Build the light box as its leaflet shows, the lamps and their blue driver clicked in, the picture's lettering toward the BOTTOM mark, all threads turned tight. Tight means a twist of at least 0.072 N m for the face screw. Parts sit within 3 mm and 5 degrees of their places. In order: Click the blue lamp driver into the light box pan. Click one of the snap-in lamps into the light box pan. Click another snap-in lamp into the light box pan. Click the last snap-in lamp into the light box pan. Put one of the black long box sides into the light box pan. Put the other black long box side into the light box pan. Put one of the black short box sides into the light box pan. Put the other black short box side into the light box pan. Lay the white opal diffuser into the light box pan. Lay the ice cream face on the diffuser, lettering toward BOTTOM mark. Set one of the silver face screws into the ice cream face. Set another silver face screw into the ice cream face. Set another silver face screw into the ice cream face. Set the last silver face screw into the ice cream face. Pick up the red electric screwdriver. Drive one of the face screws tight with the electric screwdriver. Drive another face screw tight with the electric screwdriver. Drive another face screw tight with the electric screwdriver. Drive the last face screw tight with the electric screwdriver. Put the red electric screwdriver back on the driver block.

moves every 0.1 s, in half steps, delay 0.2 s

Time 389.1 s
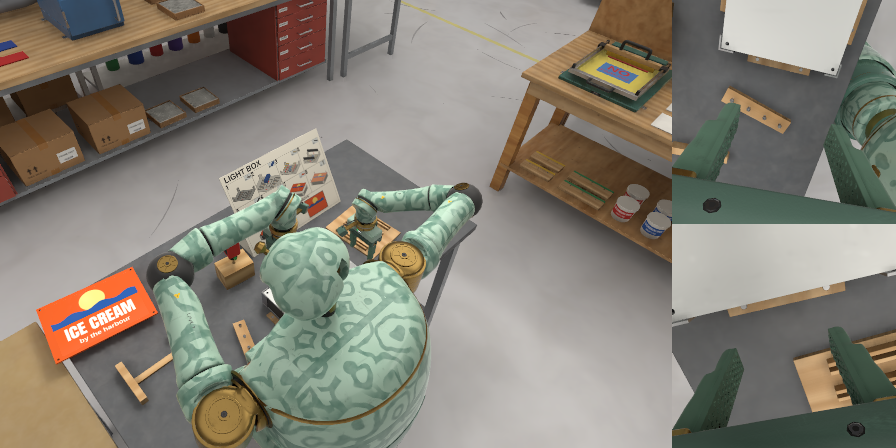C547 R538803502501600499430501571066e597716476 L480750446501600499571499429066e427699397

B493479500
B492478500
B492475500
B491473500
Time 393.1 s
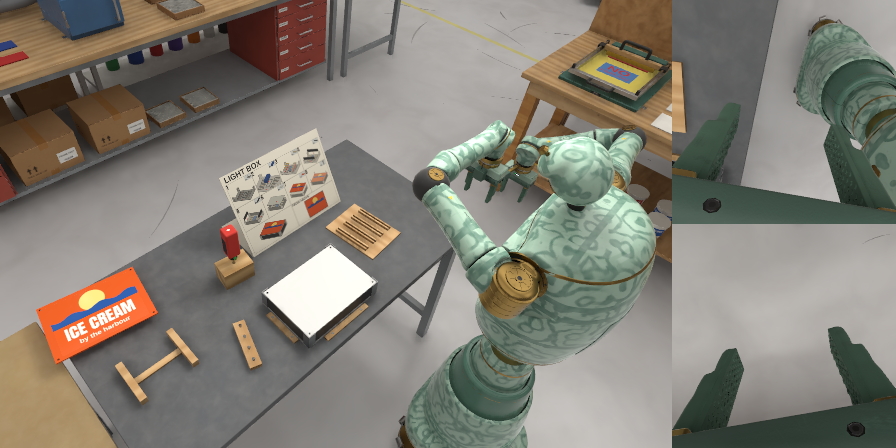C547 R681803576501600499430501571066e739716549 L623750520501600499571499429066e569699471

B492475500
B493478500
B493480500
B494481500
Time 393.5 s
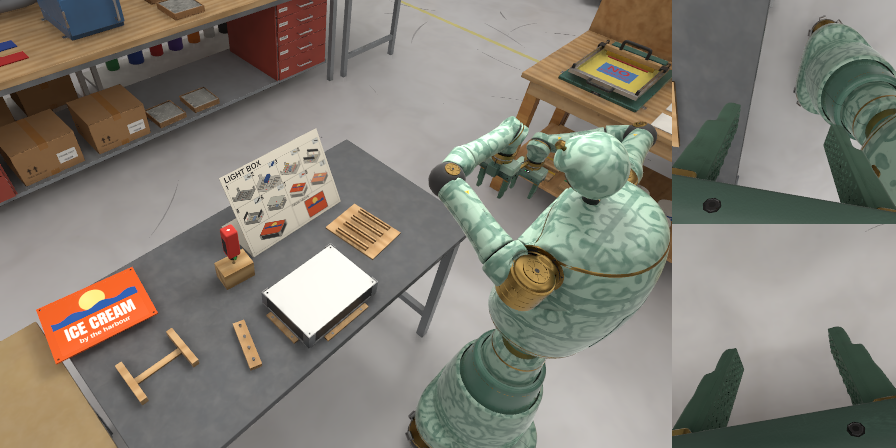C547 R692803581501600499430501571066e749716555 L634750525501600499571499429066e580699476

B495483500
B495486500
B496488500
B497490500
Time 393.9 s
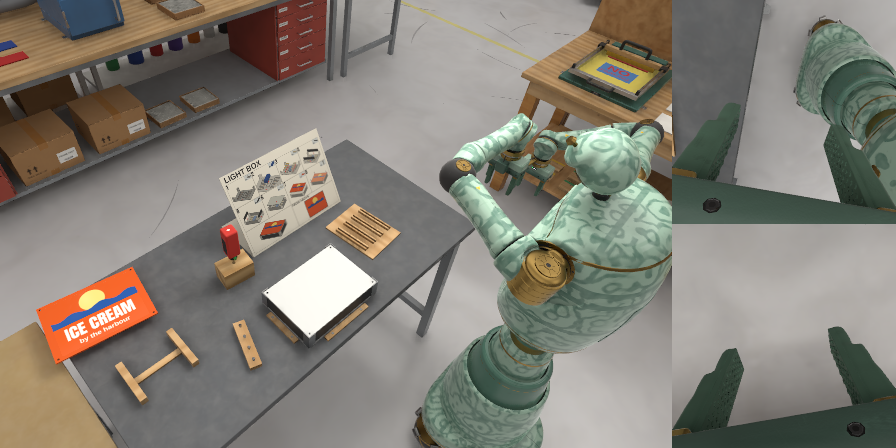C547 R699803585501600499430501571066e757716559 L641750529501600499571499429066e587699480

B498493500
B498495500
hold
hold
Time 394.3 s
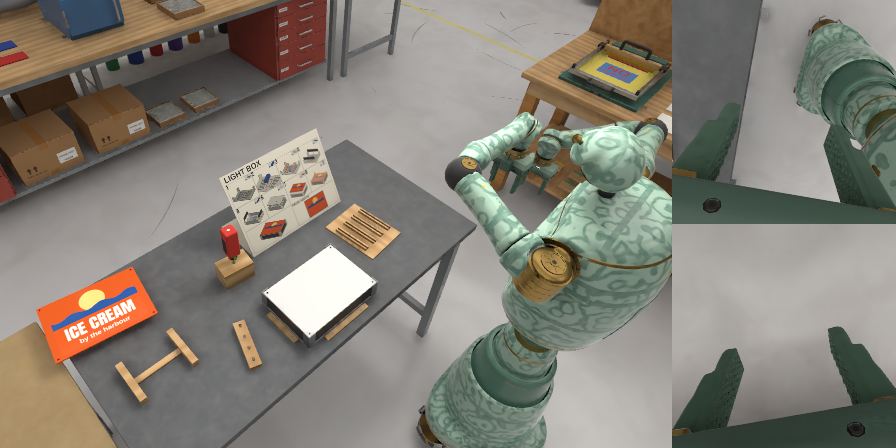C547 R703803587501600499430501571066e761716561 L645750531501600499571499429066e591699482

B500498501
B500496503
B500495504
B500493505
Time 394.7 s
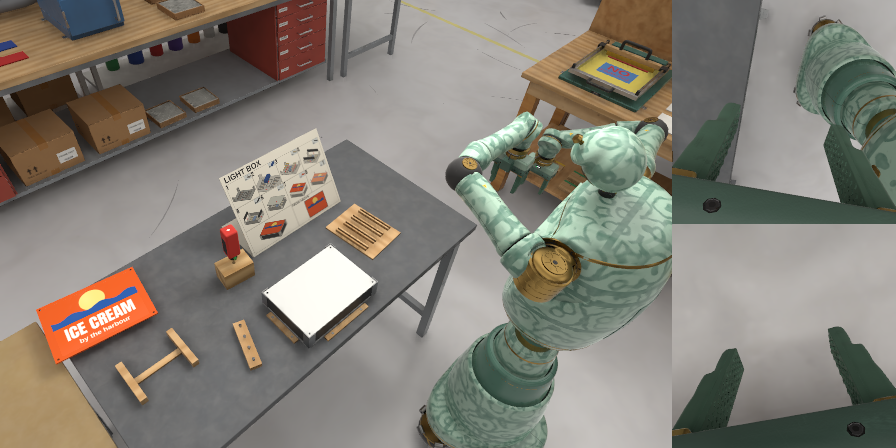C547 R703803587501600499430501571066e762716561 L645750531501600499571499430066e592699482

B500491507
B500489509
B500486510
B500484511
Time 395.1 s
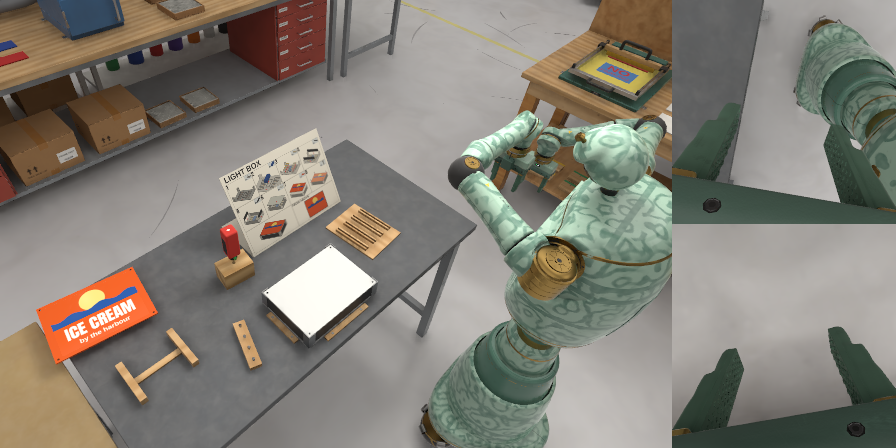C547 R703803591501600499428501570066e762716566 L646750533501600499572499431066e594699483

B501483512
B501481514
B500479516
B500477517
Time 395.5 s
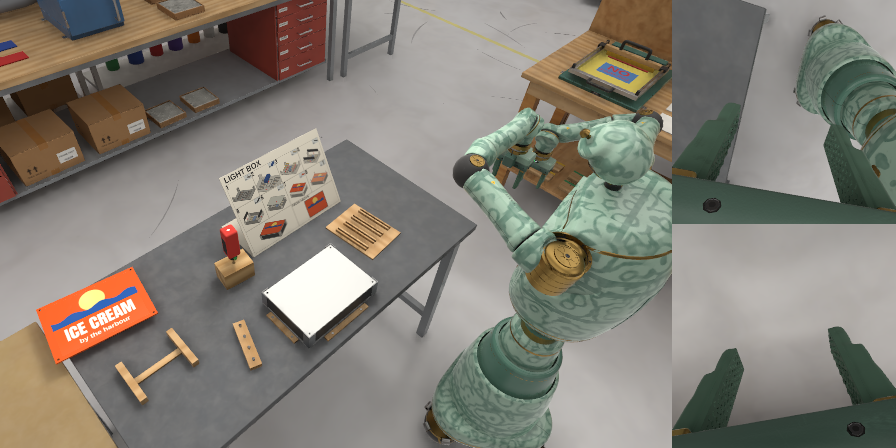C547 R703803596501600499426501568066e762716572 L648750537501600499575499433066e597699485

B500476518
B500474519
B501472520
B501470522
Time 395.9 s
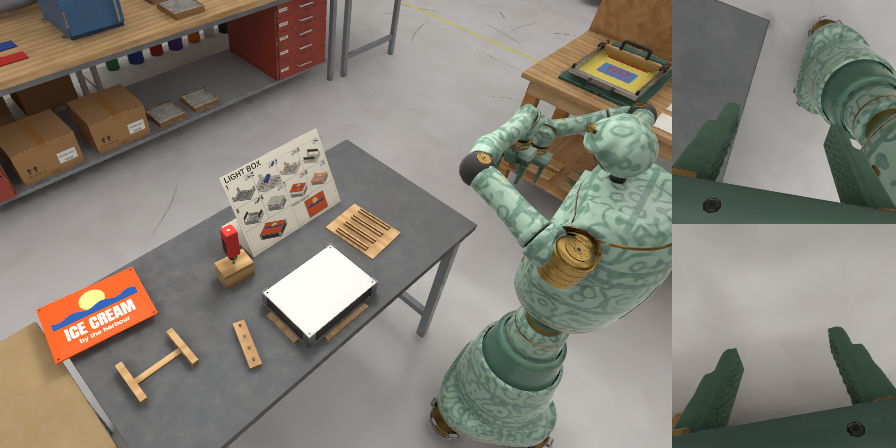C547 R702803604501600499423501564066e763716583 L650750542501600499578499437066e602699488

B501469523
B501467524
B501466525
B500464527
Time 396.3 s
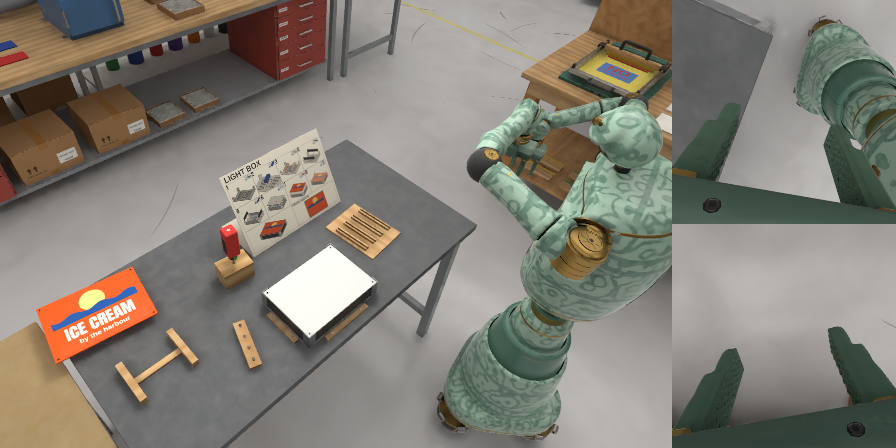C547 R700803616501600499418501558066e762716601 L653750551501600499582499443066e609699494

B501462528
B501461529
B501460530
B501458531
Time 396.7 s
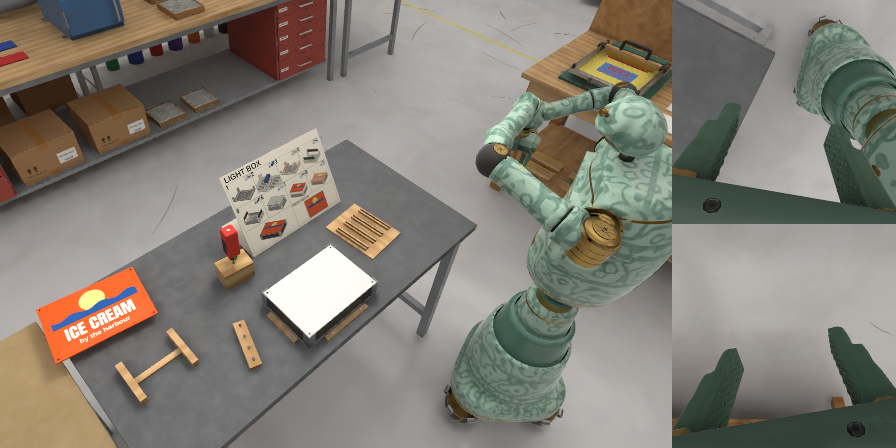C547 R697803629501600499414501551066e760716619 L655750560501600500587499450066e616699499

B501458531
B501456532
B501455533
B502454534
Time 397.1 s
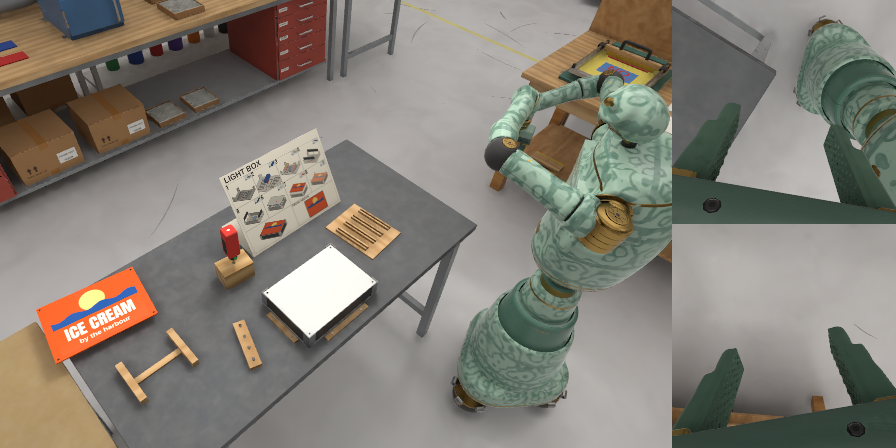C547 R693803642501600500410501544066e757716635 L657750570501600500590499457066e622699505

B502453535
B501452535
B501451536
B502450536
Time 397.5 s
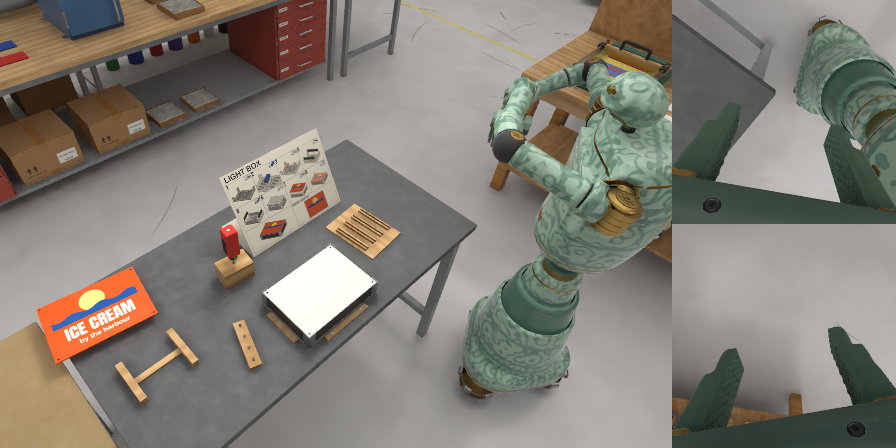C547 R686803657501600500406501534066e751716656 L658750582501600500594499467066e630699513

B502450537
B502449538
B502449538
B502448538
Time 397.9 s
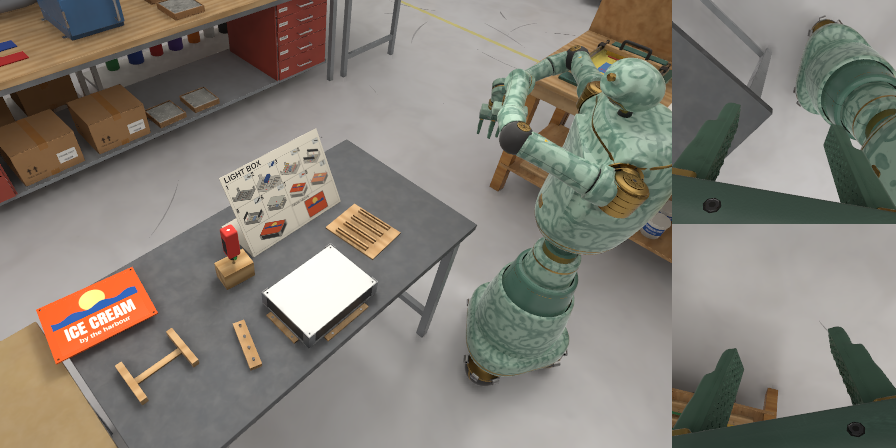C547 R677803673501600500403501524066e742716679 L657750595501600500597499477066e637699524

B502448538
B502448539
B501447539
B501447539
